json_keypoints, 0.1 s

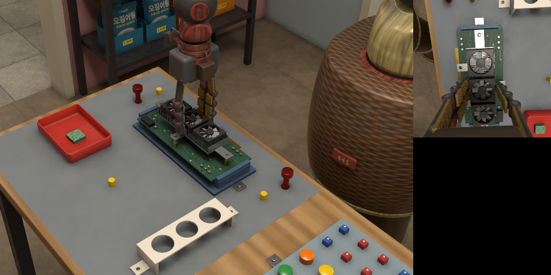R 419 -256 82, 0 0 -100, 99 -10 0, 55. Camera 1139 458 885, -56 -52 -64, -70 71 3
{"arm": {"points": [418.6, -256.0, 202.0, 381.1, -252.6, 82.1, 455.9, -260.2, 82.0]}}

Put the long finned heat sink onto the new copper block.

{"arm": {"points": [417.7, -255.5, 200.5, 384.9, -252.7, 80.5, 450.7, -259.4, 80.6]}}
